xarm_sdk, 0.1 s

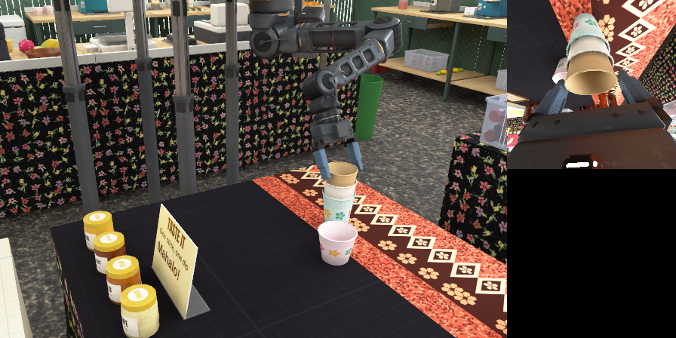R 625 -522 166, 36 -35 -86, 70 72 0, 94. Camera 697 -1639 658, -24 88 -41, 96 27 1
arm.set_servo_cartesian([625.4, -521.7, 165.8, -179.9, 30.3, 135.8])
arm.set_gripper_position(848)

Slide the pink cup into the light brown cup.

arm.set_servo_cartesian([625.0, -521.8, 179.5, -179.9, 30.3, 135.8])
